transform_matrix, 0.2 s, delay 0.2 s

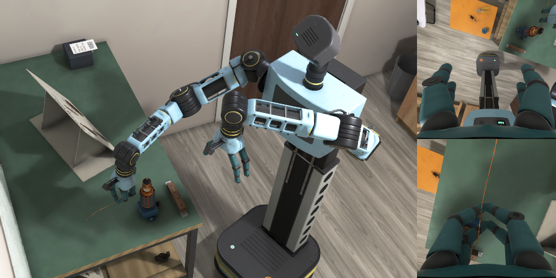R 646 -284 109, 15 -2 -99, 10 -99 3, 0, tips 19 -6 130, 19 4 131, -19 6 131, -19 -3 131. L 481 31 477, 0 0 -100, 0 -100 0, 112, tips 19 66 131, 19 -66 131, -19 -66 131, -19 66 131. Base. Camera 1221 624 1631, -49 -45 -75, -73 68 7
right matrix: 0.984 0.103 0.147 0.646 0.106 -0.994 -0.017 -0.284 0.144 0.032 -0.989 0.109; gripper: 0.000; thumb: 0.019 -0.006 0.130; index: 0.019 0.004 0.131; middle: -0.019 0.006 0.131; ring: -0.019 -0.003 0.131
left matrix: 1.000 0.000 -0.002 0.481 0.000 -1.000 0.000 0.031 -0.002 0.000 -1.000 0.477; gripper: 0.112; thumb: 0.019 0.066 0.131; index: 0.019 -0.066 0.131; middle: -0.019 -0.066 0.131; ring: -0.019 0.066 0.131
base: 0.000 0.000 0.000

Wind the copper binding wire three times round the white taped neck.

right matrix: 0.820 -0.572 0.040 0.557 -0.572 -0.820 -0.009 -0.332 0.038 -0.015 -0.999 0.109; thumb: 0.019 0.016 0.118; index: 0.019 -0.030 0.106; middle: -0.019 -0.028 0.107; ring: -0.019 0.029 0.107
left matrix: 1.000 0.000 0.000 0.481 0.000 -1.000 0.002 0.030 0.000 -0.002 -1.000 0.477
